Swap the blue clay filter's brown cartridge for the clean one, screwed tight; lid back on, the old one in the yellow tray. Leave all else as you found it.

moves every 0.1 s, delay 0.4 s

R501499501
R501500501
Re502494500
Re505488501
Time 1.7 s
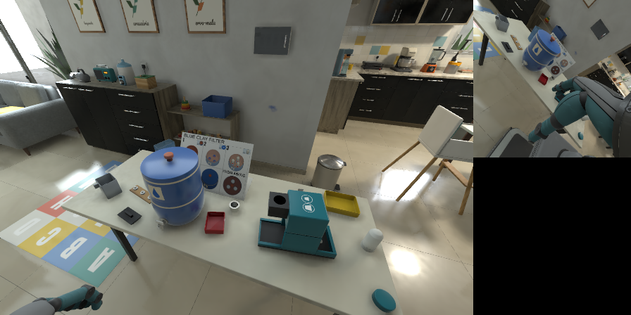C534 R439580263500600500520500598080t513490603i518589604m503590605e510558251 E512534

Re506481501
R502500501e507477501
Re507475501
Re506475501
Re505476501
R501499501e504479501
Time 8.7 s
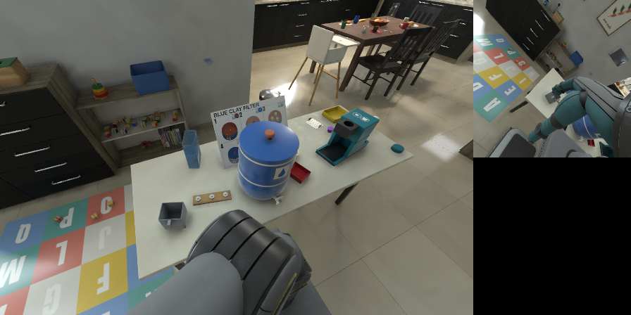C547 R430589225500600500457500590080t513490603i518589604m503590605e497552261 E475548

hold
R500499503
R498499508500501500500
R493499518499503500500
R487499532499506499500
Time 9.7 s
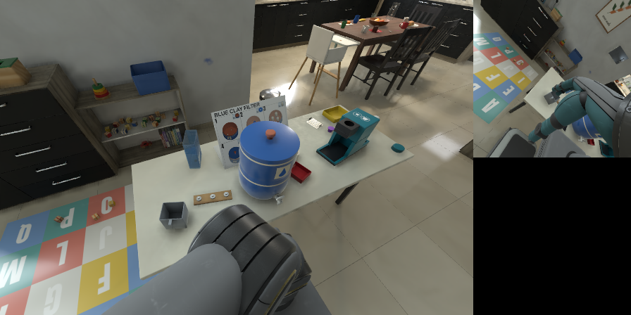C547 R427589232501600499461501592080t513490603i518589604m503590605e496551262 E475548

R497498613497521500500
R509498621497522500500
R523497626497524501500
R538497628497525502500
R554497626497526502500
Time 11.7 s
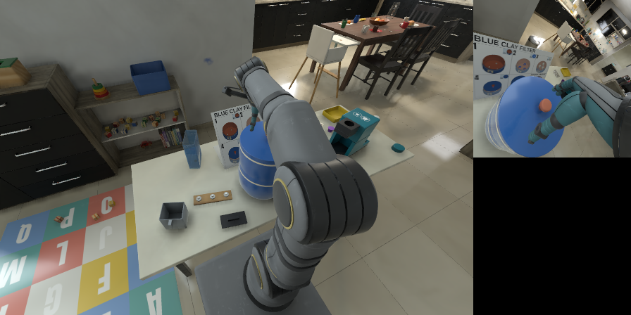C547 R516594377497600498557503582080t513490603i518589604m503590605e517546277 E475548

R501500501
hold
hold
hold
hold
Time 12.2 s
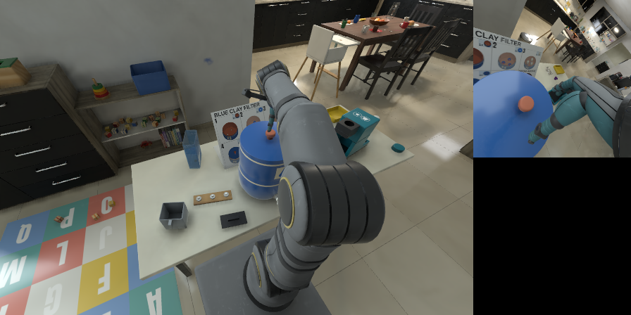C547 R528595377500600500560500580080t513490603i518589604m503590605e519546276 E475548

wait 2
R497503508t500504501i500496501m500496500
R494509515t500510501i500490501m500490500
R493523519t500511501i500488501m500488500
R494536518t500513500i500488500m500488500
R496542512t500511500i500490500m500489500
R498540506i500496500m500497500
R499532502t500502500m500499500
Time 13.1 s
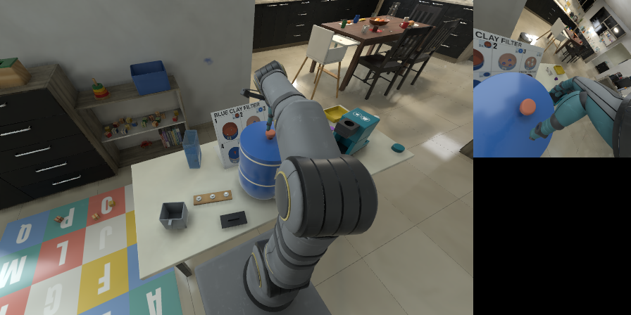C547 R527597380500600500560500580074t513496605i518582606m503583605e518546278 E475548

R500523500t500504500i500499500m500499500
R500513500t501513499i500491500m500494500
Rt500501500i500499500m500498500
R500502500i500500499m500498500
Ri500503500
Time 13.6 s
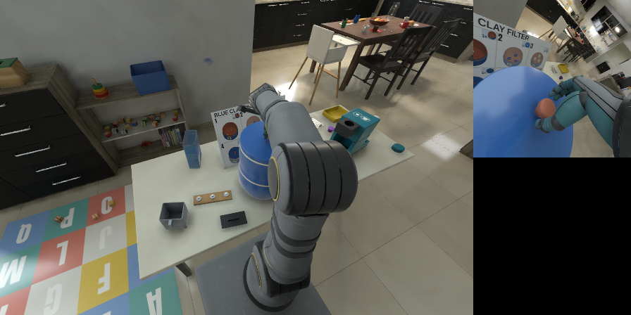C547 R525613383500600500560500580052t513508605i518572606m503573605e516547285 E475548

Ri500501500
hold
Rt500505500i500495500m500495500
hold
Ri500495500m500495500
Rt500504500i500495500m500495500
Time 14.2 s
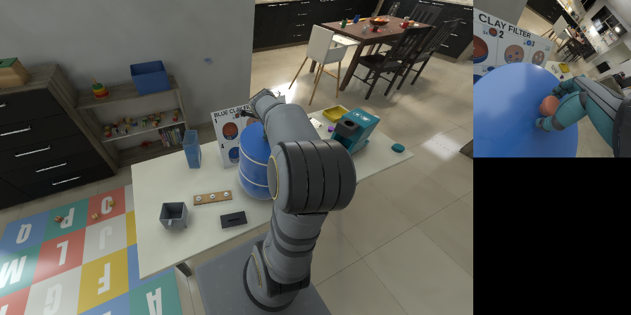C547 R525615383500600500560500580048t513509605i518570605m504570605e516547285 E475548

Rt500504500i500495500m500495500
Rt500504500i500494500m500495500
Rt500504500i500494500m500495500
Rt500504500i500494500m500495500
Rt500505500i500499500m500495500
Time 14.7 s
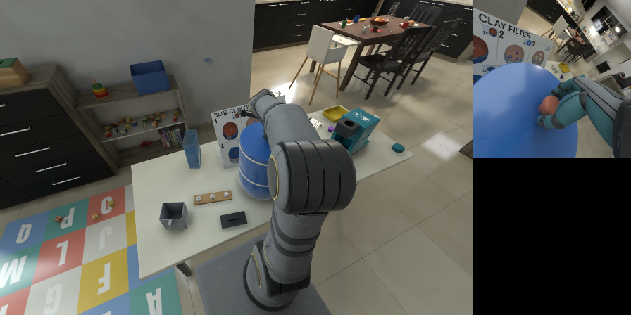C547 R525615383500600500560500580035t513515605i518563605m504563605e516547285 E475548

Rt499500500m500495500
Rt500502499i500497499m500499499
Rt500509498i500491498m500498499
Rt501517496i499487497m500496498
Rt502520494i499486496m500494497
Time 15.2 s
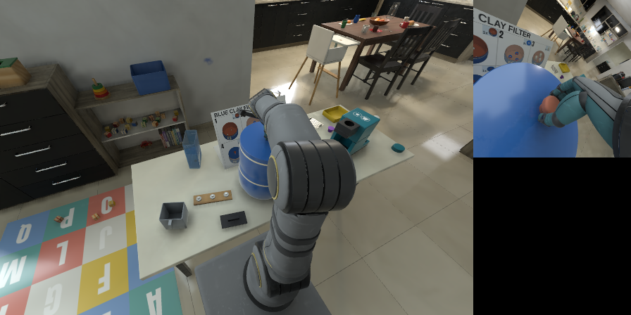C547 R525615383500600500560500580026t513519605i518559606m504556606e516547285 E475548

R500496501500499500500
R501491501500497500500i500487496m500494498
R499483501500496500500
R497474501500495500500
R484472502500494500500
R464473503500494500500
R445480504500493500500
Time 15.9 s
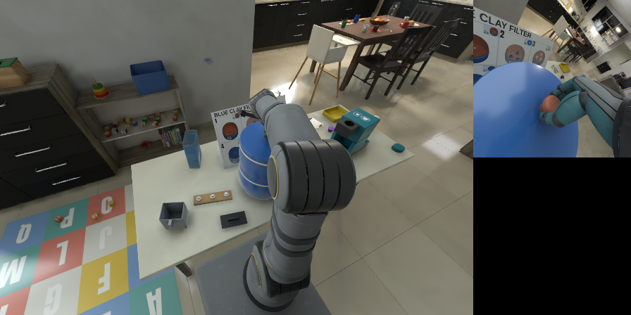C547 R525615383500600500559500581021t513522604i518556605m503555605e516547285 E475548

R435487504500493500500
R431494503500493500500
R431496502500493500500
R430496501500493501500
R431496500500493501500
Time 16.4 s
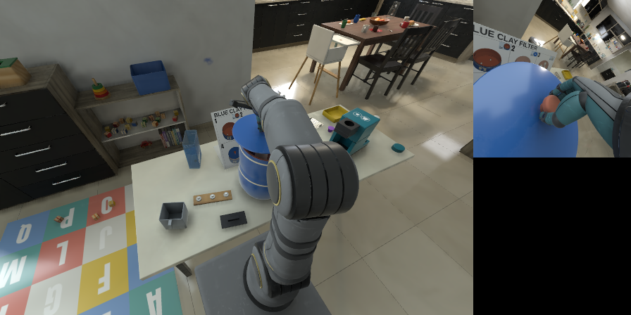C547 R515606384500600500552500585020t513522604i519556605m503555605e516547284 E475548

R431496499501492501500
R431496497501492500500e484508520
R431496496501492500500
R431498495500492500500
R432501494500492501500
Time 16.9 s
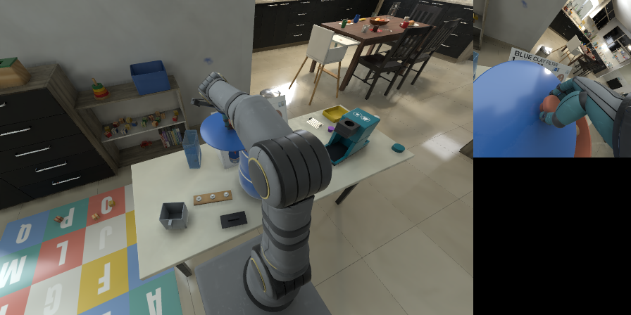C547 R486605385500600499543500590020t513522604i519556605m503555605e510549290 E475548

R432504492500492501500
R433509491500492501500
R435515490500491500500
R437522490500491500500
R441529489501492500500
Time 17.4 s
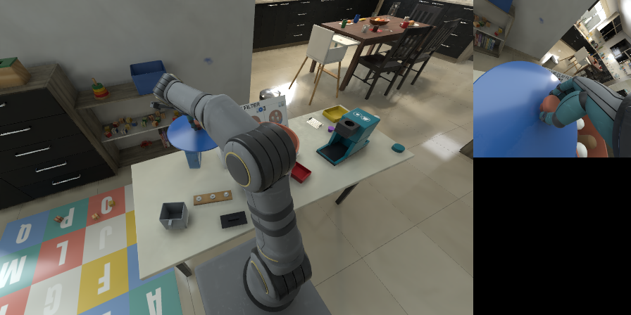C547 R456605383501600500532500595020t513522604i519556605m503554605e502553298 E475548

R446535489501492501500
R451542489501492501500
R458548490500492501500
R464554491500492501500
R472559493500492501500
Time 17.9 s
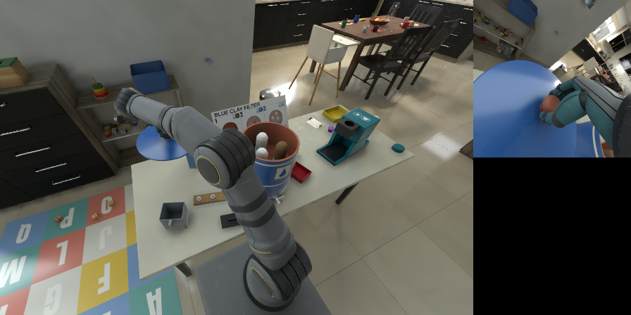C547 R428613379501600500520500598020t513522604i519556605m503555605e488563306 E475548

R478562494500492501500
R484564496500492500500
R489565497500492500500
R494565498501493500500e489527508
R497566499500493501500
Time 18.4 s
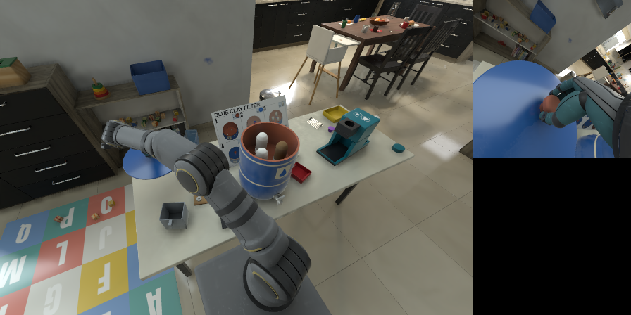C547 R409635375500600500509500600020t513522604i519556605m503554605e476575308 E475548

R500562499500493501500
R501556500500493501500
R502544500500493501500
R502533500500494501500
R502522500500494500500
